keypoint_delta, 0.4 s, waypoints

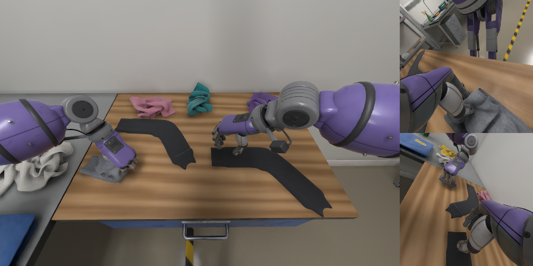R 83 389 271, -1 100 1, -87 -1 49, 35, tips 15 22 125, 21 71 125, 4 71 125, -13 72 121. L -246 472 246, -15 98 9, -83 -17 53, 6, tips 15 -26 125, 21 -48 125, 2 -47 125, -13 -47 122. Base. Head 0 50. Camera 1303, 0 77 64, 100 0 0

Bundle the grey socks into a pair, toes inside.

R500500500504500498496500502t500500500m500500500r500500500 L496470504516504487507499494t503466488i498518492m502508495r500500500 E500499
